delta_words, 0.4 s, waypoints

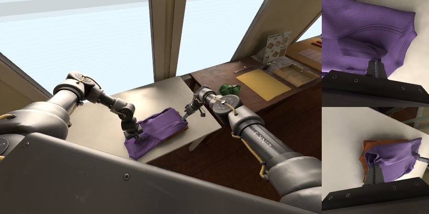R 172 714 402, -47 84 -28, -61 -53 -59, 3. L -174 749 271, 0 100 0, -86 0 -50, 5. Base. Head 14 54. Camera 787, 0 81 58, 100 0 0

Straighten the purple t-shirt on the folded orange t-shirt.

R down 4 away 5 cw 1 tipright 1 open 1 L left 3 down 5 away 4 close 1 B500500500
